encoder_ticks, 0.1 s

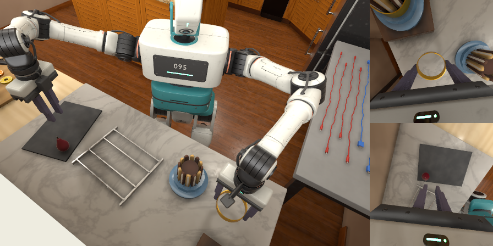R joints 141 66 -116 99 -67 107 129, 399 -379 1056, 0 0 -100, -99 12 0, 27. L joints 116 31 -116 71 -66 86 5, 563 236 955, 1 0 -100, -47 -88 0, 90. Torso joints 287. Base. Camera 812 98 1618, -63 -6 -77, -15 99 5
3649,2794,726,3174,1285,3268,3518,27,3364,2405,730,2852,1298,3030,2110,90,287,0,0,2048

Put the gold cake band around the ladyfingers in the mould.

3648,2793,726,3173,1285,3267,3517,27,3413,2383,766,2865,1324,3089,2098,86,287,0,0,2048
